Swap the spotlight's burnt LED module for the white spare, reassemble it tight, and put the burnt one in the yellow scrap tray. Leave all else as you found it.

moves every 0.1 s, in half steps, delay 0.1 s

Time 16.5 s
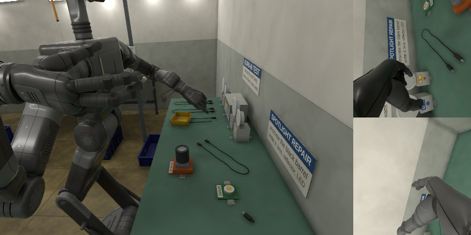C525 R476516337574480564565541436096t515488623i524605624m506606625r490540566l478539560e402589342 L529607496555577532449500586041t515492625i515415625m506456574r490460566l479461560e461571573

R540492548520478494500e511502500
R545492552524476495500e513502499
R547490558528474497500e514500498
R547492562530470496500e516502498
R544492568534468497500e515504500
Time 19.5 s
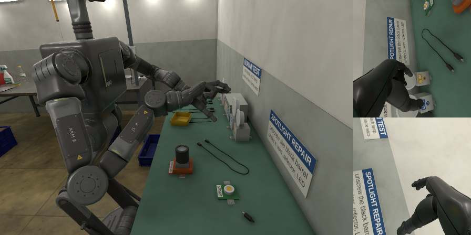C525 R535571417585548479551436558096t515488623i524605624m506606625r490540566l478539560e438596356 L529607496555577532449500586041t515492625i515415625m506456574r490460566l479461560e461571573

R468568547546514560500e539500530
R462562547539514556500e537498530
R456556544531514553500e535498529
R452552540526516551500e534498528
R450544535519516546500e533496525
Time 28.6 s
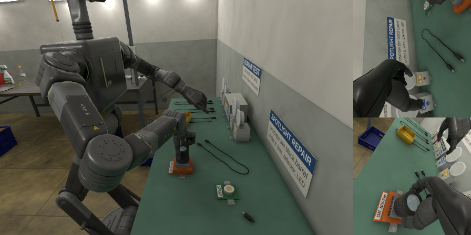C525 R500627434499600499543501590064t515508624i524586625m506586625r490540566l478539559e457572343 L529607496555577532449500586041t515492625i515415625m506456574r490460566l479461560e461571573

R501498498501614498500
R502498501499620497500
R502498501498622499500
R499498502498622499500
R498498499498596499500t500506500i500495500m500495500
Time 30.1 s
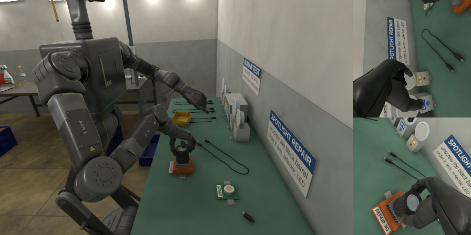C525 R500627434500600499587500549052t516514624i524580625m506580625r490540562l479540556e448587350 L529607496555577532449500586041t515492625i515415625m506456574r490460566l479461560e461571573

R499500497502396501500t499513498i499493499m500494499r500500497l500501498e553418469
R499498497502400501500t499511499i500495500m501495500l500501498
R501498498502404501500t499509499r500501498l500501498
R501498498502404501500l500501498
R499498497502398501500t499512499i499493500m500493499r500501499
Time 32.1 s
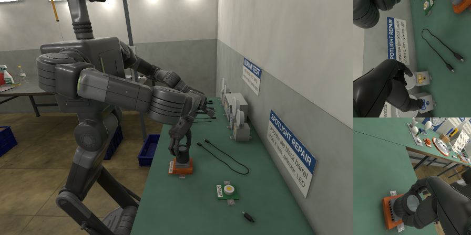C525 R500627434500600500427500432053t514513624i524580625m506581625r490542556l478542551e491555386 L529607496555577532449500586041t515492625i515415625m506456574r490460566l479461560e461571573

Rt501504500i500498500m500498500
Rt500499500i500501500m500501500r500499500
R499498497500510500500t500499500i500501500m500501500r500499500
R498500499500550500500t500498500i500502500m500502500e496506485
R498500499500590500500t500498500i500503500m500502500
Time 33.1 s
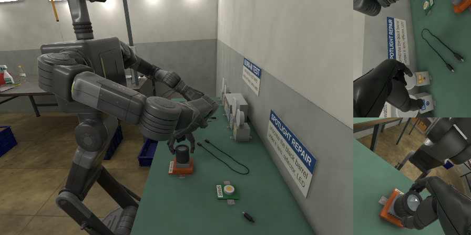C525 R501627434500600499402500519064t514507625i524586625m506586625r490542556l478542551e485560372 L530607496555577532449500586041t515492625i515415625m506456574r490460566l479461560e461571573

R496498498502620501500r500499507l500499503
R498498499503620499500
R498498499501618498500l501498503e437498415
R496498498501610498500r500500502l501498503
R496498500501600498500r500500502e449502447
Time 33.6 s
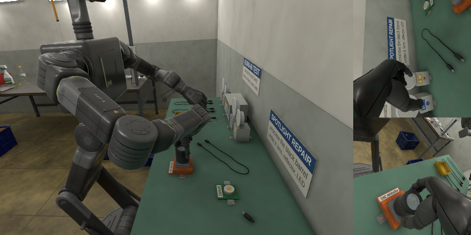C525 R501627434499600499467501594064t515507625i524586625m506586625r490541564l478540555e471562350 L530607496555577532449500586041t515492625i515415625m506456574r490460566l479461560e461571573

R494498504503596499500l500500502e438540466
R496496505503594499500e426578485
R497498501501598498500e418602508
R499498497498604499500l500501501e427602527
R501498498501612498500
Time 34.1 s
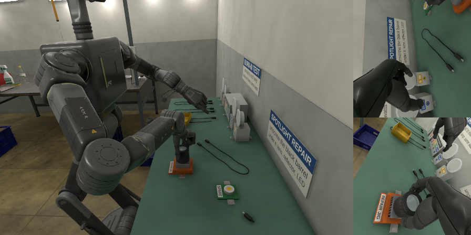C525 R500627434499600500550501587064t515507625i524586625m506586625r490541566l479538559e455574343 L529607496555577532449500586041t515492625i515415625m506456574r490460566l479461560e461571573

R502498501501616498500
R500498500498618499500
R500498500498620499500e490580612
R499498502498616499500t500502500i500498500m500498500
R497498501498578499500t500504500i500495500m500495500
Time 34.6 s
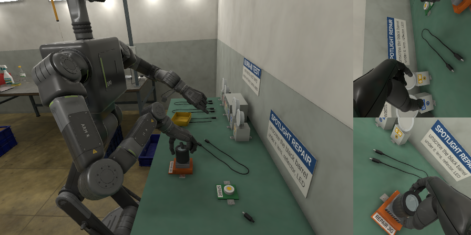C525 R501627434500600501599500515064t515507625i524586625m506586625r490541566l478539560e445596361 L529607496555577532449500586041t515492625i515415625m506456574r490460566l479461560e461571573

R496498500497534501500t500504500
R499500497497508501500t500504500i500495500m500495500
R499500497499496502500t500504500
R501500498499458502500e505476454
R500500500500414500500t501516498i499493499m500493498r500500498l500500498
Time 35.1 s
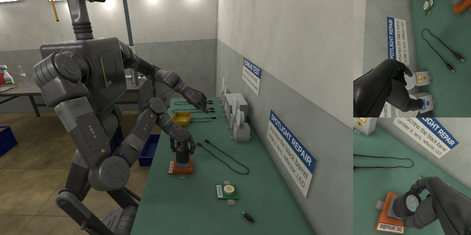C525 R500626434500600500595500470056t515510625i524581625m506581625r490541566l479539560e445602372 L529607496555577532449500586041t515492625i515415625m506456574r490460566l479461560e461571573

R499500497500388500500t501528495i498487498m500488497r500500497l501500497
R497498497500380500500t501531494i498486498m500487497e517418392
R499498497502380501500t501528494i499486498m500486497r500500497l501501497
R499498497502382501500t500523496i499488499m500488498r500500497
R499498497502390501500t499518497i499490499m500491498l500500498
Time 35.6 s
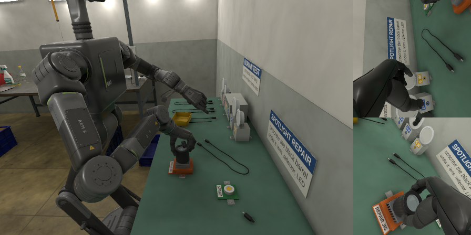C525 R500627434500600499588501547052t516513624i524580625m506580625r490540563l479539557e449585349 L529607496555577532449500586041t515492625i515415625m506456574r490460566l479461560e461571573

R499498497502398501500t499514498i499492499m500492499r500500497l500500498e555422479
R499498497502402501500t499511499i499493499m500493499l500500498
R502498496502402501500t499509499i499494499m501494499r500501497l500501498
R501498498502398501500t499508499i499494500l500501498
R499498497499392502500t499509499r500501498
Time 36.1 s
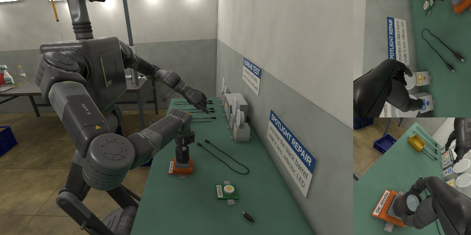C525 R500627434500600499516501599053t515513624i524580625m506580625r490540559l479540553e461569344 L529607496555577532449500586041t515492625i515415625m506456574r490460566l479461560e461571573

R499498497499384502500t499511499i499492500m500493499
R499498497500378500500t499513499i499491499m500491499r499501499l500501499
R499498497500378500500r499501499
R499498497499378502500e565476594
R501498498499378502500i499492499r500501499
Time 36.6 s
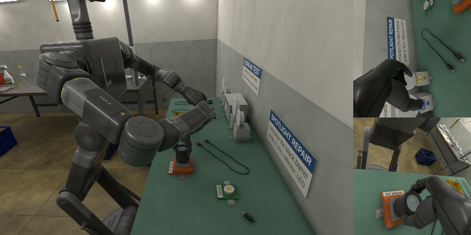C525 R500627434501600500421500561053t515513624i524580625m506580625r490542557l478542551e477567361 L529607496555577532449500586041t515492625i515415625m506456574r490460566l479461560e461571573

R501498498500378500500e550468590
R501498498500378500500t500512499i499493500m500493499
R501498498498378499500e537454575
R501498498498384499500t500511499e533450565
R499498497498420499500
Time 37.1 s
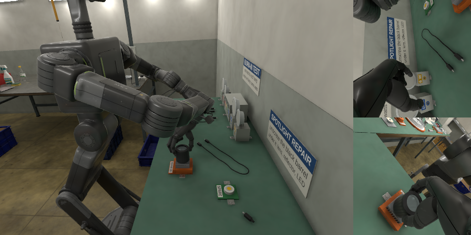C525 R500626434500600501404500472053t514513624i524580626m506580626r490543556l478542551e489559382 L529607496555577532449500586041t515492625i515415625m506456574r490460566l479461560e461571573

R499498497t501510499i500494499
hold
R499498497500498500500
Rt501511499
Rt501506500i499497500m500496499
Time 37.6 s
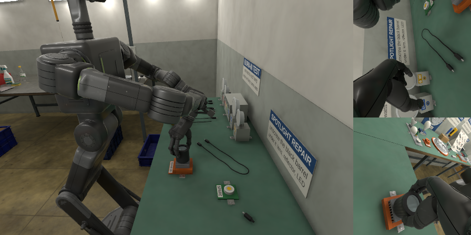C525 R500626434500600500426500433053t514512624i524579626m506580626r490543556l478542551e491555386 L529607496555577532449500586041t515492625i515415625m506456574r490460566l479461560e461572573

Rt500501500i500499500m500499500
Rt500499500i500501500m500501500
Rt500499500i500502500m500502500
R500498500500520500500t500498500i500502500m500502500
R498498499500564500500t500497500i500503500m500503500
R496500498500602500500t500497500i500504500m500504500
R499500497500618500500e475520432
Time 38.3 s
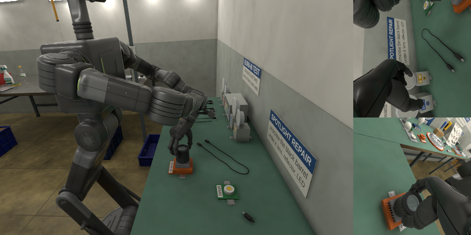C525 R501626434500600500420500440058t514510624i524582626m506583626r490543556l478542551e490556385 L529607496555577532449500586041t515492625i515415625m506456574r490460566l479461560e461571573

R499498497500620500500r500500503l501498502
R499498497501620498500t501500500r500499504l501497503
R496498498501620498500r500497505l501498506e452516405
R496498498503620499500i499500500r500498506l500499504
R496496498503618499500m500499500r500500504e441506406
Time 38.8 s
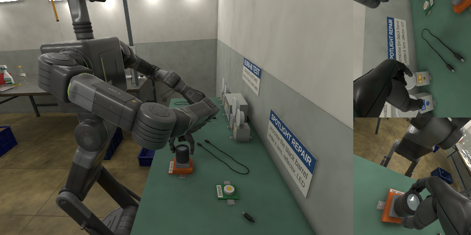C525 R501627434500600499407501537064t514508624i524586626m506586626r490542559l479539553e482561365 L530607496555577532449500586041t515492625i515415625m506456574r490460566l479461560e461571573

R496500498503620499500r500501503l500500502
R498498499501616498500r500500502
R496498500501606498500l500500502
R495498502503598499500r500499501l500500502e448514455
R495498502503594499500r500500501e435554474
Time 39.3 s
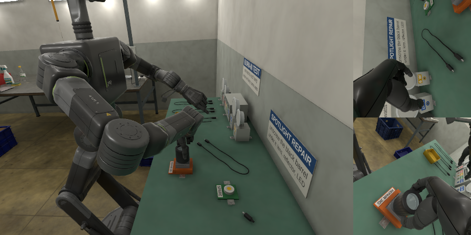C525 R501627434500600499492501600063t515508624i523586626m506586626r490541565l478539558e467562345 L529607496555577532449500586041t515492625i515415625m506456574r490460566l479461560e461571573

R497498503502594501500r500500501e421590496
R498498499500600500500e420604517
R499498497498608499500
R500498500498616499500
R502496501499620497500
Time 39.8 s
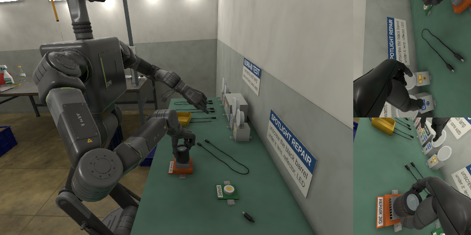C525 R500627434499600500570501572063t515508624i523586626m506586626r490540566l478539560e450581345 L529607496555577532449500586041t515492625i515415625m506456574r490460566l479461560e461571573

R502498501499620497500
R500500500498620499500
R498500499500604500500t500504500i500496500m500495500
R496500500497560501500t500505500
R496500498497522501500i500496500m500495500
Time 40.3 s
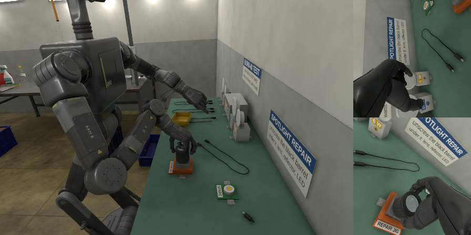C525 R501626434500600501599500487063t515508624i523586626m506586626r490540566l478539560e445601369 L529607496555577532449500586041t515492625i515415625m506456574r490460566l479461560e461571573

Rt501500500i501500500m500499500
R499500497500482500500t501507500i500497500m500497499r500500499l501500499e506488481
R500500500499440502500t501519498i499492499m500491498r500500497l501500497
R500498500499400502500t502531494i499486498m500486496
R499498497500382500500i499487498m500486496r500500497e513422386
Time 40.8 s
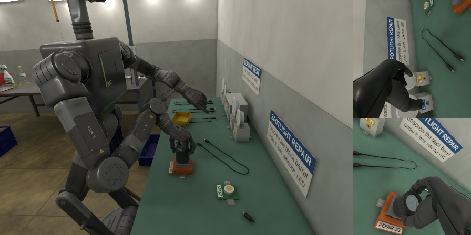C525 R500626434500600500599500486054t516512625i524581626m506580625r490540565l479539559e445600367 L529607496555577532449500586041t515492625i515415625m506456574r490460566l479461560e461571573

R499498497502380501500t501528494i499486498m500485496r500500497l501500497
R499498497502384501500t500523496i499488499m500488498
R498498499502386501500t499517497i499491499m500490498r500500497
R498498499502392501500t498513499i499493500m501492499r500500497l500500498e551418464
R499498497502400501500t498509499i499494500m501494499l500500498
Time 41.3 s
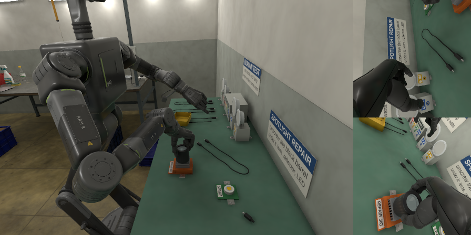C525 R500626434500600499564501577052t516514624i524581625m506580625r490540561l479539555e451580345 L529607496555577532449500586041t515492625i515415625m506456574r490460566l479461560e461571573

R500498496502404501500t499508499i500495499r500501497
R499498497502400501500m500494499l500501499
R501498498501394503500t499509499i499494499m500492499l500501499
R499498497499388502500t500512499i499493500r499501499
R499498497500382500500t500513499m500491499l500501499
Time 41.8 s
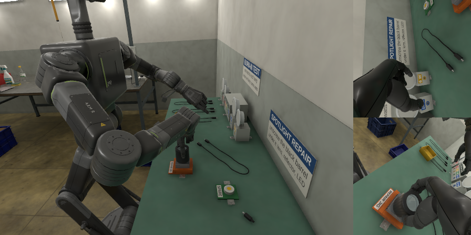C525 R500626434500600500483500599053t515513624i524581625m506580625r491541557l479540552e465569347 L529607496555577532449500586041t515492625i515415625m506456574r490460566l479461560e461571573

R499498497500378500500m500491498r499501499
R498498499499378502500i499492499r500501499l500501499
R498498499499378502500r500502499e565468594
R499498497500378500500
R500496496498380499500
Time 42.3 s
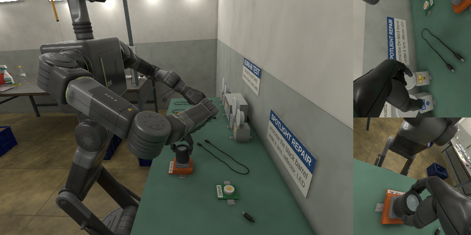C525 R500626434500600500407500536053t515513625i524580625m506580625r490542556l478541551e481565368 L529607496555577532449500586041t515492625i515415625m506456574r490460566l479461560e461571573

R499498497498380499500e540460579
R499498497498380499500e537448571
R499498497500398500500
R499498497499440502500
hold
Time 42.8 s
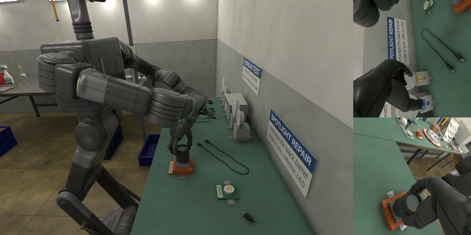C525 R500626434501600500421500439053t514513625i524580625m506580625r490543556l478541551e491556385 L529607496555577532449500586041t515492625i515415625m506456574r490460566l479461560e461571573

R499498497500498500500i499494500m500492499
Rt502514499
Rt502513499i499495500m500493499
Rt501505500i500498500m500497500
Rt500499500i500500499m500501500
Rt500499500i500501500
R498498499500504500500t500498500i500502500m500502500
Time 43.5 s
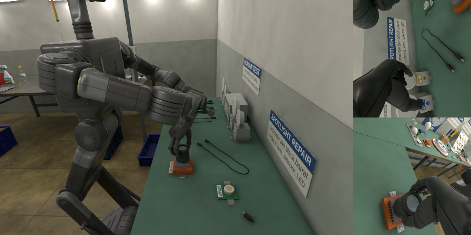C525 R501626434500600499427500432055t514511625i524581625m505581626r490543556l478541551e491555387 L529607496555577532449500586041t515492625i515415625m506456574r490460566l479461560e461571573

R498498499500538500500t500498500i500503500m500502500
R498498499501582498500t500496500i500504500m500504500e489514465
R498500499501610498500t500497500
R496498498502618501500
R497498497502622501500t501500500r500498504l500500503e467520417
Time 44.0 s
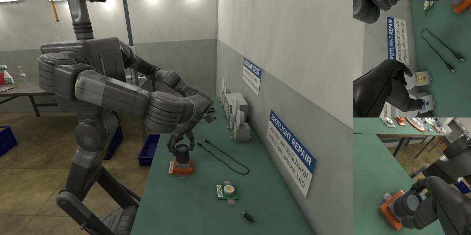C525 R501626434500600499401500483063t514507625i524585625m505585626r490543556l478541551e489558381 L530607496555577532449500586041t515492625i515415625m506456574r490460566l479461560e461571573

R497498497500620500500m501501500r500499503l500499503
R498498499501620498500r500498507l501498506
R497498501503618499500r500499504l500499504e444512405
R498498499503620499500r500500504l500500503
R496498498501620498500r500500502l500500502
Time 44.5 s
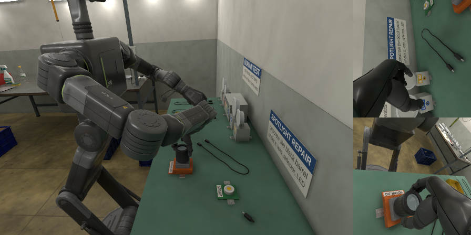C525 R501626434500600499436501577064t514507625i524585625m506586626r490541562l478540557e478562359 L529607496555577532449500586041t515492625i515415625m506456574r490460566l479461560e461571573

R496498498501612498500r500500502
R496498500503604499500r500500502e436522448
R495498502503600499500r500500502l501500501e425558467
R495498502501602498500r500499501e413592490
R497498501500606500500r500499501e410608515
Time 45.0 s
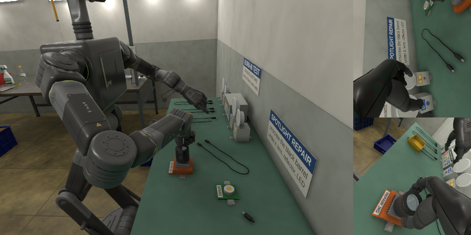C525 R500626434499600500525500597064t514507625i524585625m506586626r490541565l479540559e461568343 L529607496555577532449500586041t515492625i515415625m506456574r490460566l479461560e461571573

R500498500500610500500l500500501e421602535
R501498498499614497500
R501498498499618497500
R500498500498620499500
R499498502498622499500
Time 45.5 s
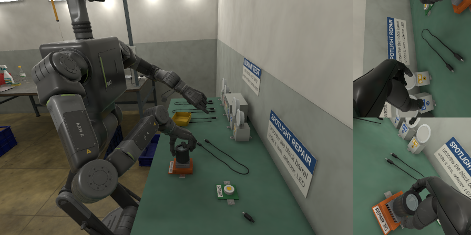C525 R500626434499600501590500544064t514507625i524585625m506586626r490540566l479539560e444591353 L529607496555577532449500586041t515492625i515415625m506456574r490460566l479461560e461571573

R499498502498614499500t501502500i500497500m500497500e497562621
R497498501498576499500t501504500i500495500m500495500
Ri500495500m500495500
Rt500504500i500495500m500495500
R499500497499494502500t500499500i500496500m500496500
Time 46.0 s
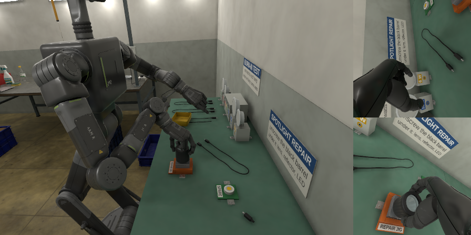C525 R500626434500600501595500470057t515510625i524581625m506582626r490540566l478539560e442604374 L529607497555577532449500586041t515492625i515415625m506456574r490460566l479461560e461571573

R501500498499458502500t500511499i500495499m500495498r500500499l500500499
R500500500500416500500t501523497i499490499m500490497r500500497l500500497
R498498499500394500500t502534493i499486498m500487496l501500497
R499498497500388500500t502532493i499486498r500500497e519426393
R499498497502388501500t502532493i498483497m499485496r500500497l501501498
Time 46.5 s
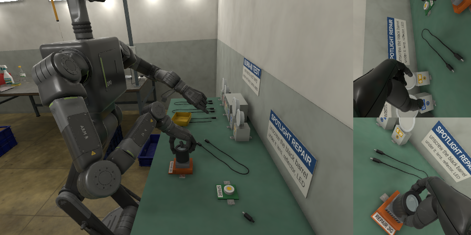C525 R500626434500600500599500516052t515512624i524580625m506579625r490540564l478540557e443597361 L529607496555577532449500586041t515492625i515415625m506456574r490460566l479461560e461571573

R499498497502388501500t501529494m499485497l501500498
R498498499502390501500t501526495i498485498m500486497r500500497l500500498
R498498499502392501500t500521497i499488499m500489498r500500497l500500498e559422469
R499498497502394501500t500518497i500489499m500490498l500500498e577410484
R500498496502398501500t500515498i500490499m500492499r500501497l500501498
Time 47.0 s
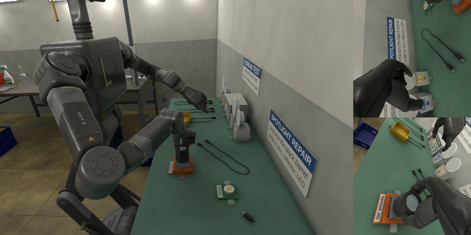C525 R500626434500600499535501594052t515513624i523580625m506579625r490540559l479540554e453578345 L529607496555577532449500586041t515492625i515415625m506456574r490460566l479461560e461571573

R500498496502396501500l500501498
R499498497499390502500
R499498497499386502500t500517498i499489499m500490498r499501499l500501499
R499498497500386500500t500518498i499488499l500501499e567486576
R499498497500388500500r500501499
